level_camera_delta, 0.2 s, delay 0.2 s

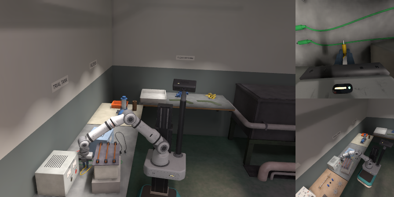R -431 1034 1441, 0 99 14, 100 0 0, 11. Base. Camera 1048, 1 31 95, 100 -4 0

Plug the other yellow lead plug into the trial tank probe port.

R501437514500498500489 B500500500
